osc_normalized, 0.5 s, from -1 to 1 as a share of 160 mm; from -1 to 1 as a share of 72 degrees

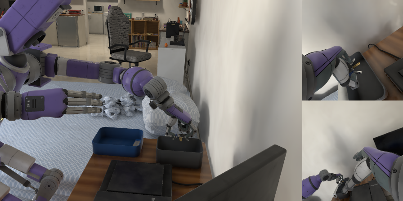R 462 -251 350, 42 83 -37, 90 -33 29, 96, tips 15 -12 123, 21 106 124, 4 106 125, -13 107 122. L 740 38 102, 1 0 -100, -100 2 -1, 25, tips 16 -19 106, 16 -74 108, 6 -44 68, -10 -41 60. Camera 689 -830 590, -7 93 -36, 100 9 3

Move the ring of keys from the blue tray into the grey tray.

[0.000, 0.000, 0.000, 0.000, 0.000, 0.000, -1.00, 0.000, 0.000, 0.000, 0.000, 0.000, 0.000, 0.000, 0.000, 0.000, 0.000, 0.000, 0.000, 0.010, -0.001, -0.030, -0.002, -0.002, 0.012, 0.80, 0.000, 0.000, 0.000, 0.000, 0.000, 0.000, 0.000, 0.000, 0.000, 0.000, 0.000, 0.000]
